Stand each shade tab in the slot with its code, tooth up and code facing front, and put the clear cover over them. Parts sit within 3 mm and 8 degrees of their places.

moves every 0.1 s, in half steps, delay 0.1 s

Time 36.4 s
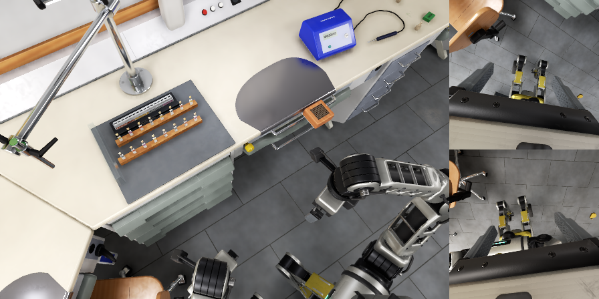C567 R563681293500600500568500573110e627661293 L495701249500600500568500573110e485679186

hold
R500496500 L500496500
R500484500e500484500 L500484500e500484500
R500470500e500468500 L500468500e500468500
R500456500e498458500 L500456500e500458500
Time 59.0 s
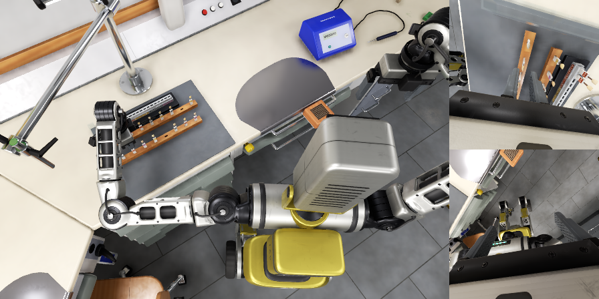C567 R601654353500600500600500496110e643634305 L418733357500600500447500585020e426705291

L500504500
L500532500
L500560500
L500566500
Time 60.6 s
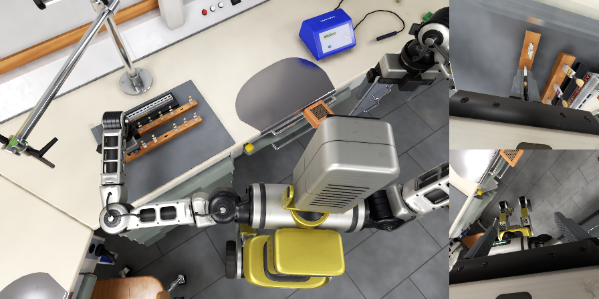C567 R601654353500600500600500496110e643634305 L418747357500600500447500585004e426707287

L495418512
L488404527500500500500
L477418556
L465446581
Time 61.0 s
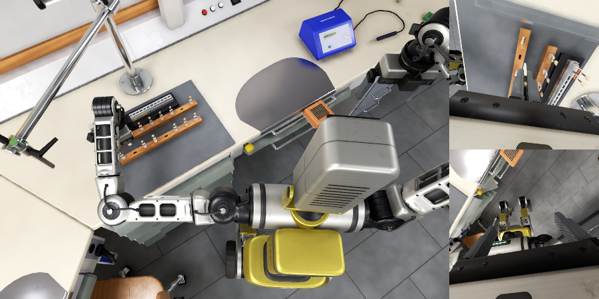C567 R601654353500600500600500496110e643634305 L416729361500600500447500585004e426703293

L457474598
L455498602
L460528594e528466592
L467554575e527480574
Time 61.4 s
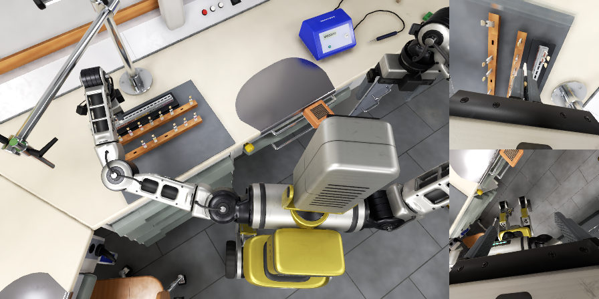C567 R601654353500600500600500496110e643634305 L407725382501600499447501585004e428693314

L478558544
L488550517
L494530503
hold
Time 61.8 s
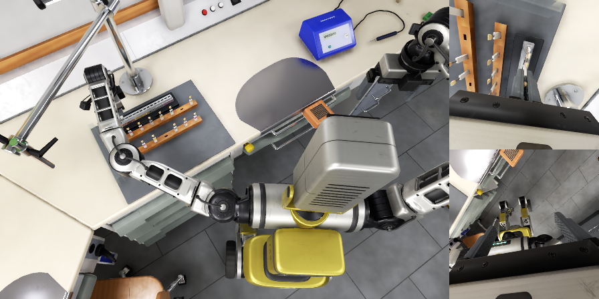C567 R601654353500600500600500496110e643634305 L404736390500600500447500585004e432691325

hold
hold
L500502500
L500504500
L500508500
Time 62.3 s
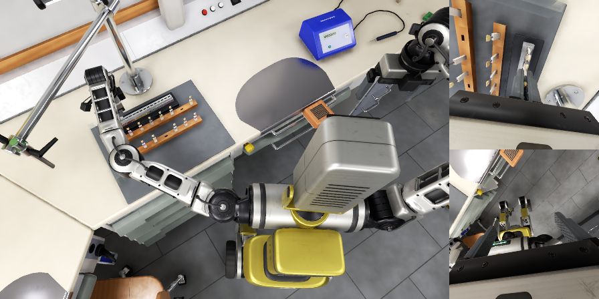C567 R601654353500600500600500496110e643634305 L403736390500600500447500585004e432691324

L500512500
L500512500
L500512500
L500512500
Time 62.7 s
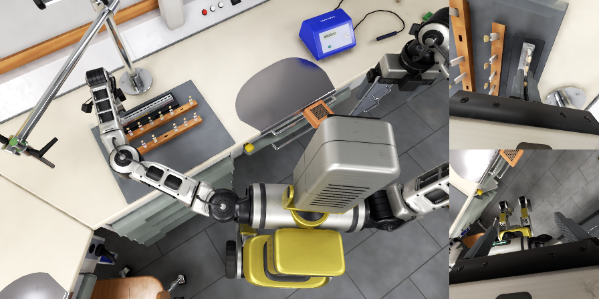C567 R601654353500600500600500496110e643634305 L403738390500600500447500585004e432692324

L500512500
L500512500
L500512500
L500512500
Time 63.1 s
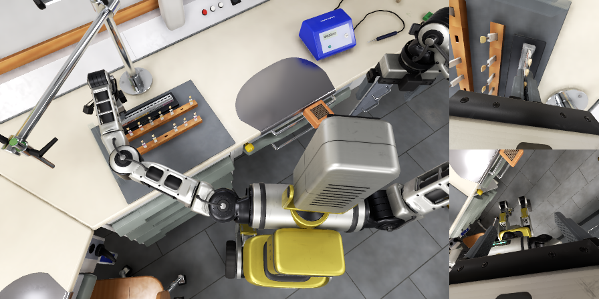C567 R601654353500600500600500496110e643634305 L403741390500600500447500585004e432693324

L500512500
L500512500
L500510500
hold
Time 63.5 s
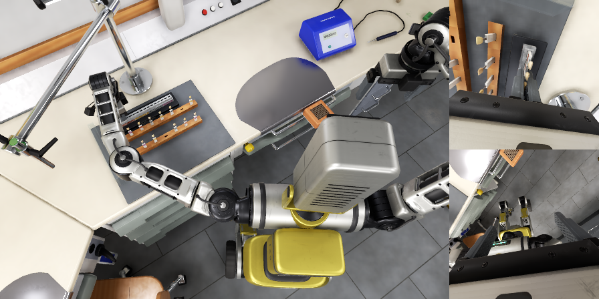C567 R601654353500600500600500496110e643634305 L404744390500600500447500585004e431694324

hold
hold
L500502500500500500516
hold
L500500500
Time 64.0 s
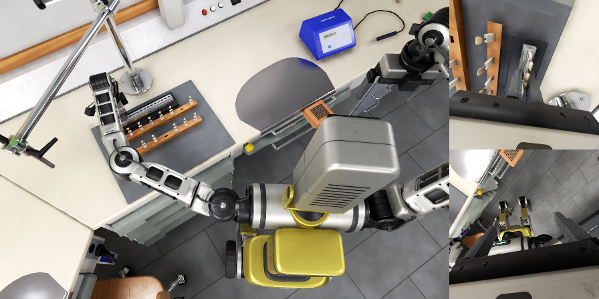C567 R601654353500600500600500496110e643634305 L404744390500600500447500585020e431694323

L500482500
L500460500
L504432500
L510408497
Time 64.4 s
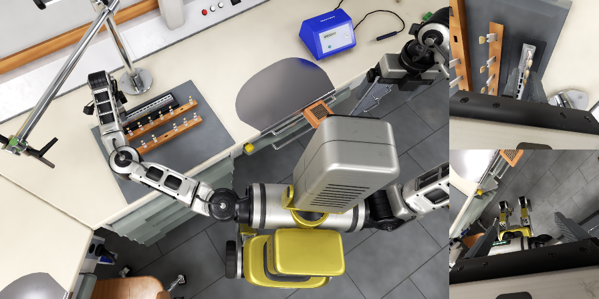C567 R601654353500600500600500496110e643634305 L403740390500600500447500585020e432693324

L535418487
L564450472
L575494465
L573530467
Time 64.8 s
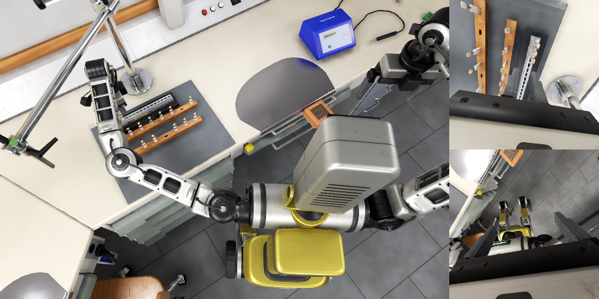C567 R601654353500600500600500496110e643634305 L411725387500600500447499585020e431690320

L552546477
L525544488
L508530495
L502514500
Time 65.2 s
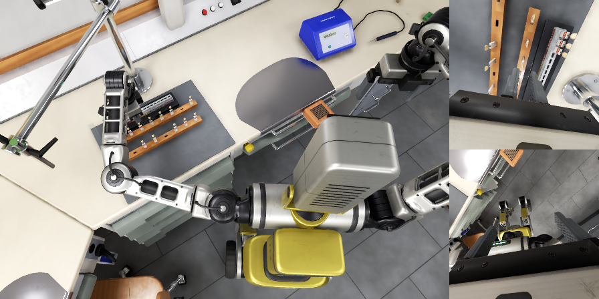C567 R601654353500600500600500496110e643634305 L421732382499600500447499585020e428694312

hold
hold
L500532500
L500562500
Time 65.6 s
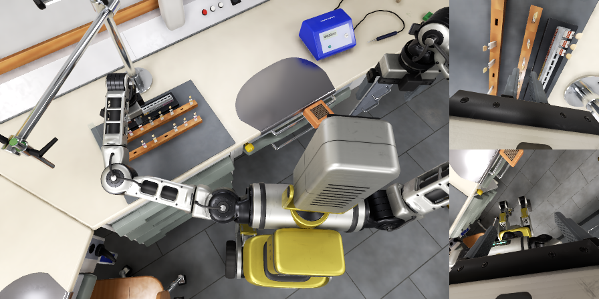C567 R601654353500600500600500496110e643634305 L422733382500600500447500585020e428695312

L500570500
L500556500
L500534500
L500514500
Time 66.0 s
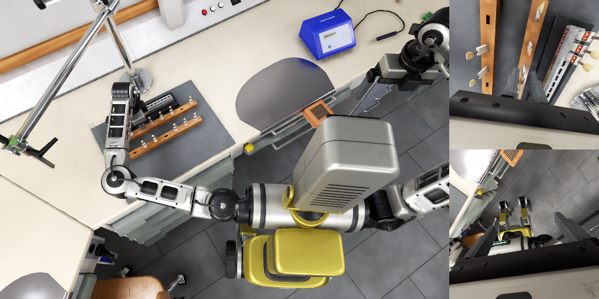C567 R601654353500600500600500496110e643634305 L422746382500600500447500585020e427697310

hold
hold
L500500498500500500480
hold
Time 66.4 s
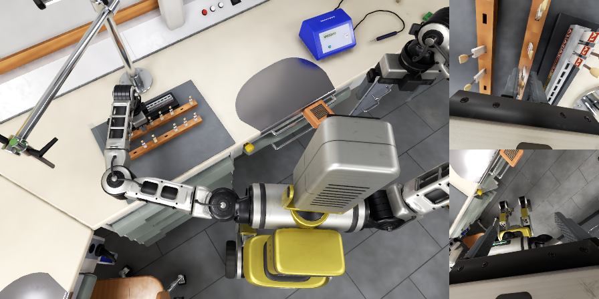C567 R601654353500600500600500496110e643634305 L422748382500600500447500585020e427697310

hold
hold
L500496502
L500482500
L500464500
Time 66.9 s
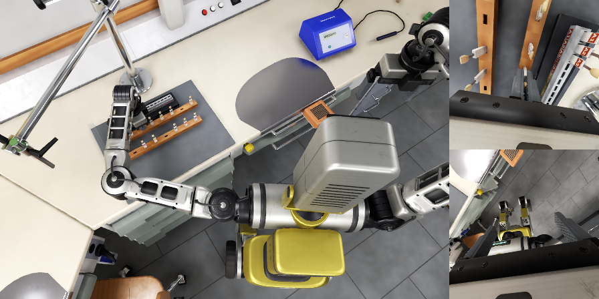C567 R601654353500600500600500496110e643634305 L422748382500600500447500585004e427697310

L500438500
L494424505
L470444521e511476531
L443474539
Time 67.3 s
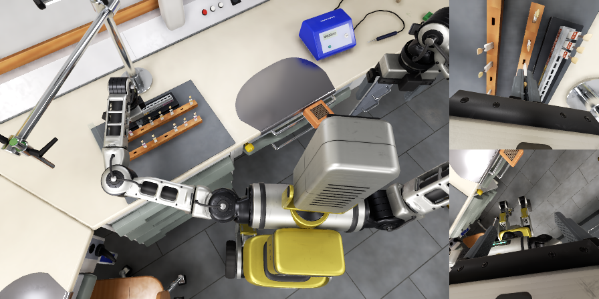C567 R601654353500600500600500496110e643634305 L421736382500600500447500585004e428696312

L432494544
L437508540
L460518526
L483524512
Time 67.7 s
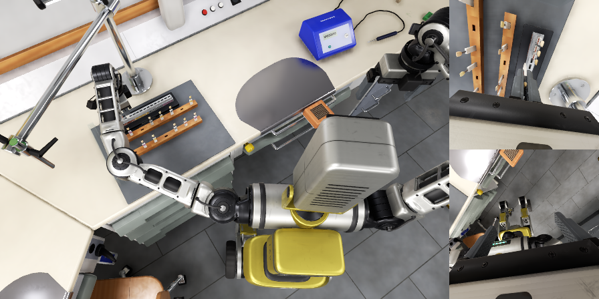C567 R601654353500600500600500496110e643634305 L409733390501600500447501585004e432691323

L494518503
hold
hold
hold
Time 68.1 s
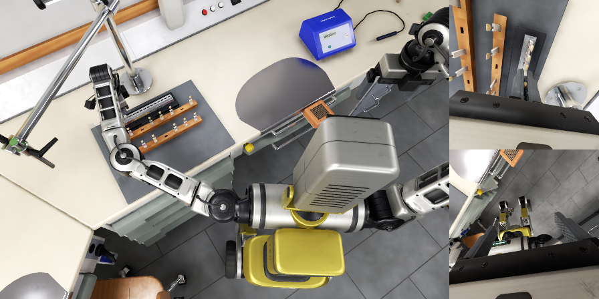C567 R601654353500600500600500496110e643634305 L407736392500600500447500585004e432691325

L500502500
L502504500
L502508502
L500510502
L500512500
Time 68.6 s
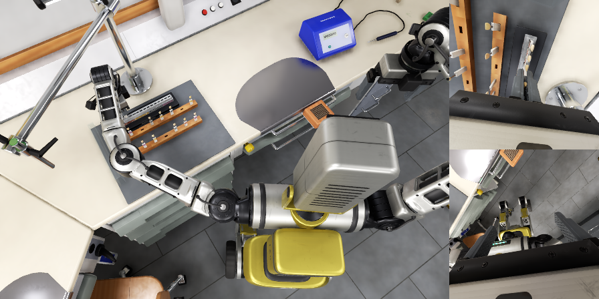C567 R601654353500600500600500496110e643634305 L407737392500600500447500585004e432692325

L500512500
L500514500
L500520500
L500524500
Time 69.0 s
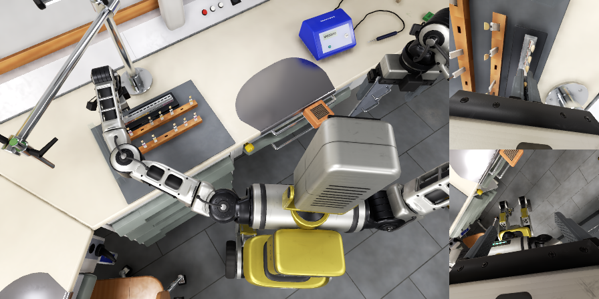C567 R601654352500600500600500496110e643634305 L407739392499600500447500585004e432692325

L500512500
L500508500
L500512500
L500512500
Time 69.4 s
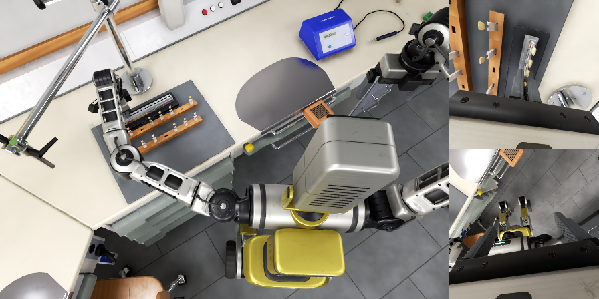C567 R601654353500600500600500496110e643634305 L407742392500600500447500585004e432693325

L500510500
hold
hold
L500500500500500500516
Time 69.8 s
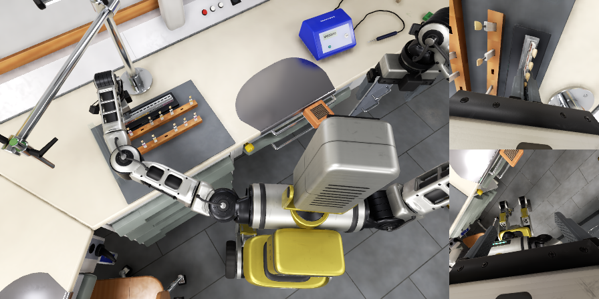C567 R601654353500600500600500496110e643634305 L407744392500600500447500585004e432694324

hold
hold
hold
hold
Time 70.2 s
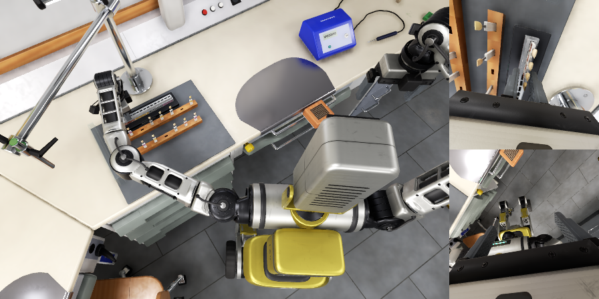C567 R601654353500600500600500496110e643634305 L407744392500600500447500585020e432694324

L500484500
L500460500
L506430501
L514410499
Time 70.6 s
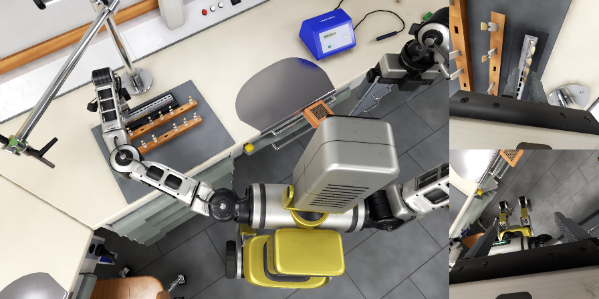C567 R601654353500600500600500496110e643634305 L407738392500600500447500585020e432693325

L542424496
L576458493
L598486491e489498469
L605498488
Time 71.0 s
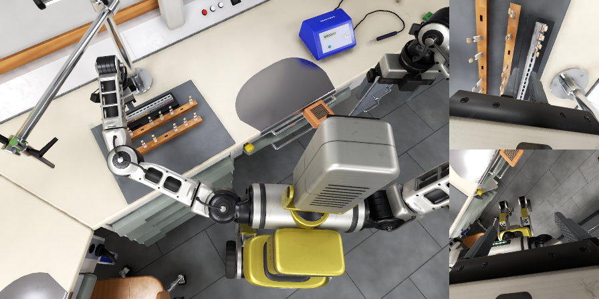C567 R601654353500600500600500496110e643634305 L418725391499600500447499585020e432689323

L607502488
L607504488
L610504490
L610506490
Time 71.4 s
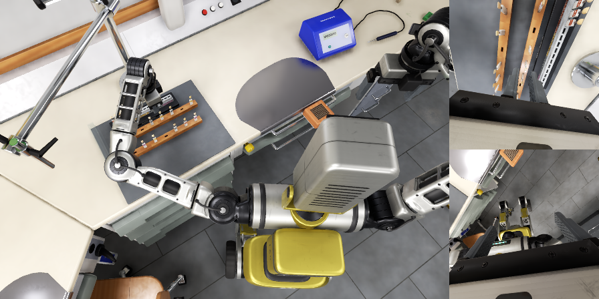C567 R601654353500600500600500496110e643634305 L441725389499600500447499585020e431690320

L604516491
L595528489
L568536492
L536538497
